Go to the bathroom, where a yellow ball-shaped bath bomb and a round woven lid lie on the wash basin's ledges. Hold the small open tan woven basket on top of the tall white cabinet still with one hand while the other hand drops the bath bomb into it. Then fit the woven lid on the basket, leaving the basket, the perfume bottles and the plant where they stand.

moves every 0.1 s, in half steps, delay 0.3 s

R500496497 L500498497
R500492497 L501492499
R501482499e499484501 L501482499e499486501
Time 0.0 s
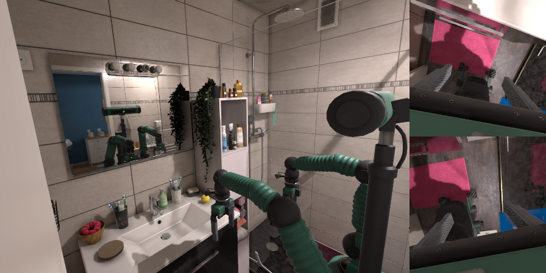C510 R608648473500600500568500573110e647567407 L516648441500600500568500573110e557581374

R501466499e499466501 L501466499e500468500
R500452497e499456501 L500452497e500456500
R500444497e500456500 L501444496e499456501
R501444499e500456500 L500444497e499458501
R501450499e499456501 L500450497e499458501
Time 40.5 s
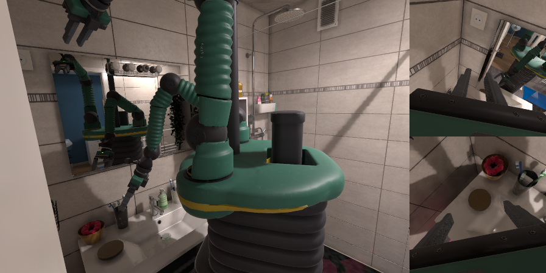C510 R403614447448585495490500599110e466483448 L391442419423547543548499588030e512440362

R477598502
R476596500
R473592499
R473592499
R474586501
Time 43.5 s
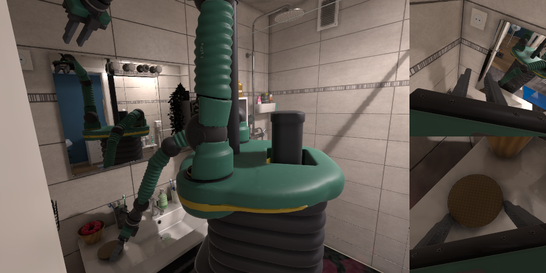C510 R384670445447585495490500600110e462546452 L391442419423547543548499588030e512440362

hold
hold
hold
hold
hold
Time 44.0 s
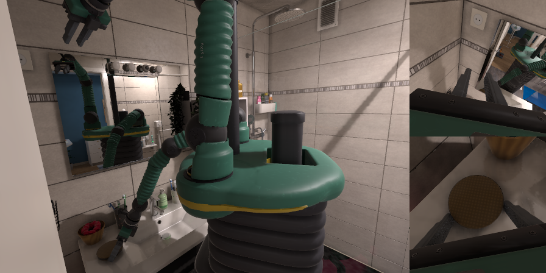C510 R384670445447585495490500600110e463546452 L391442419423547543548499588030e512440362

R504496500500498500497
hold
R503496501
hold
hold
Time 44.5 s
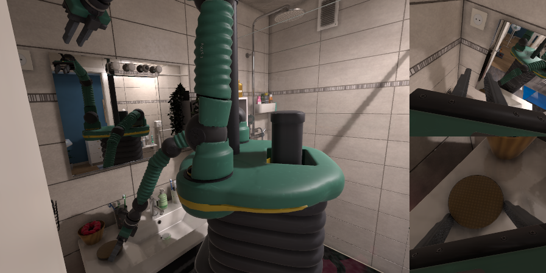C510 R384670445447585494489500599109e462546453 L391442419423547543548499588030e512440362

hold
R503492501500500500495
R504484500
R506472499
R509462500501500502505
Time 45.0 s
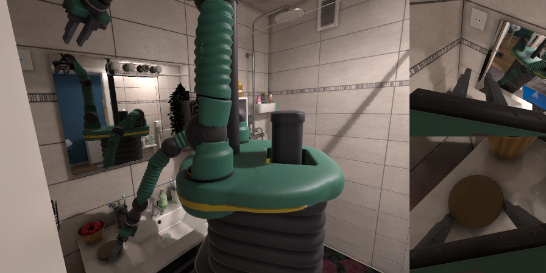C510 R384669445448585494489500599109e462546453 L391442419423547543548499588030e512440362

R510456502
R512456501
R507470501
hold
R503496501
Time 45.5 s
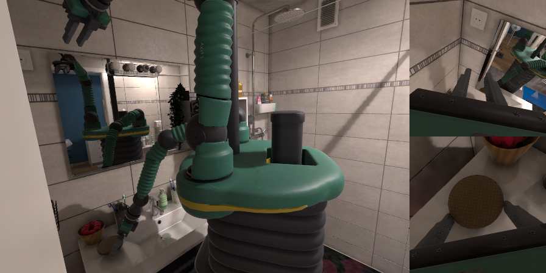C510 R386661445447584495489500599108e459534451 L391442419423547543548499588030e512440362

hold
hold
R519460503
R535424504
R542404505
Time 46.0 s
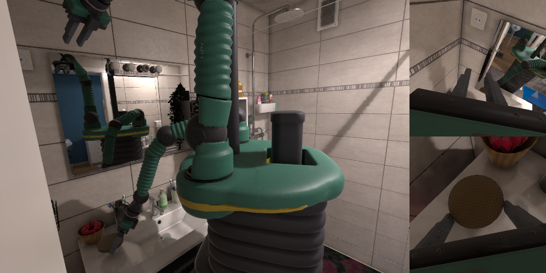C510 R386659445447585495489500599108e459532451 L391442419423547543548499588030e512440362

R544406505
R542406505
R539404504
R535402504
R530398504
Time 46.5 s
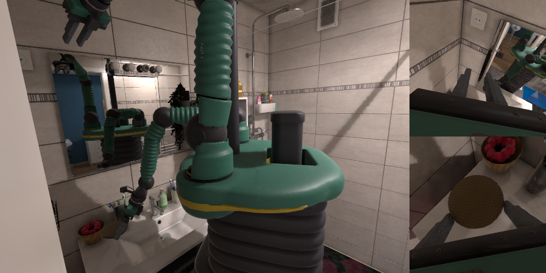C510 R395638446447584495489500599108e458506451 L391442418423547543548499588030e512440362

R526396504
R523392503
R521388504
R517386503
R512386503
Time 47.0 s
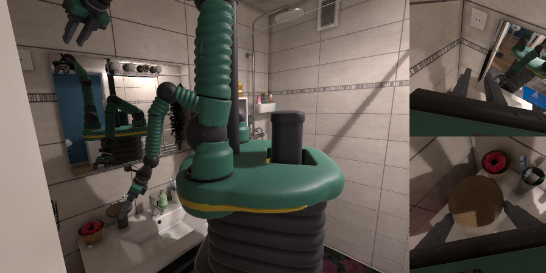C510 R402612447447584495489500599108e466481452 L391442419423547543548499588030e512440362

R512384501
R512384501
R512384501
R512382503
R514382502
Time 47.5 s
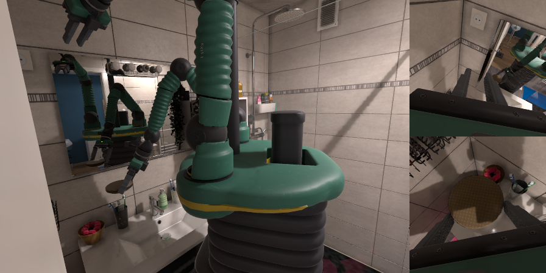C510 R406583447447584495489500599108e483459455 L391442419423547543548499588030e512440362

R514384507499502498500
R515386509
R515386513500504500500
R514388516500504500500
R515388519500506500500
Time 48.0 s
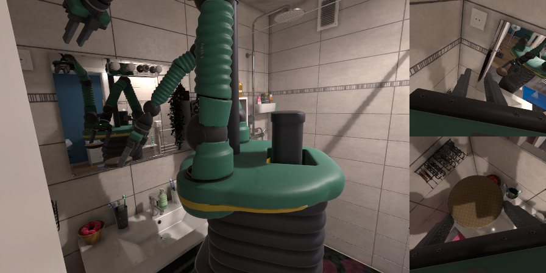C510 R409554448447585495490500600108e504445458 L391442419423547543548499588030e512440362

R519390522500508500500
R519390529500508500500
R519392533500508500500
R521394537500510500500
R520394539500512500500
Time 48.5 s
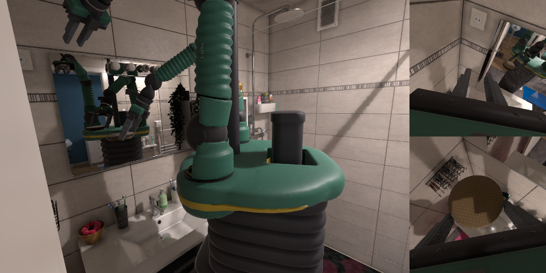C510 R412526454447585498496500600108e522440460 L391442419423547543548499588030e512440362

R521394543500514500500
R524396548501514497500
R526398552501516497500
R524398555500518500500
R526400558500518500500
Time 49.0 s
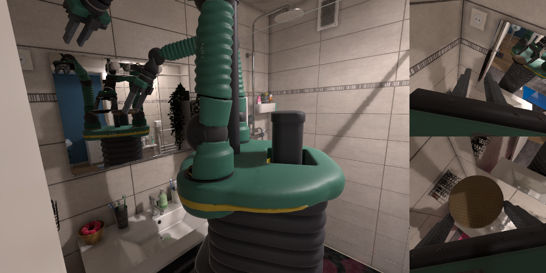C510 R417500464447585503506500600108e532439460 L391442419423547543548499588030e511440362

R529400559500518500500
R529400559500518500505
R527402560500518500500
R528402562502518499500
R528402562502520499500
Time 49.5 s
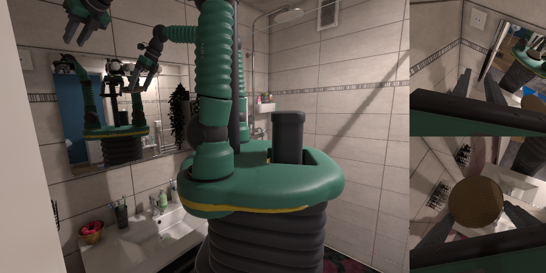C510 R423474479448585511521501598108e533439461 L391442419423547543548499588030e511440362

R527400560500520500500
R527408556501518502500
R518440536
R508476514502504499500
hold
